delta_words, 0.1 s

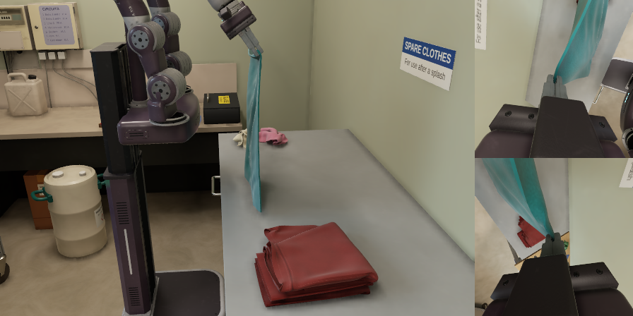R 56 184 1260, 57 81 -13, 82 -56 8, 4. L 42 184 1565, 53 81 -24, -85 52 -12, 5. Base. Camera 1534, -1 38 92, 100 2 0

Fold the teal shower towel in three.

R right 1 tipaway 0 close 4 L away 1 tipaway 0 open 2
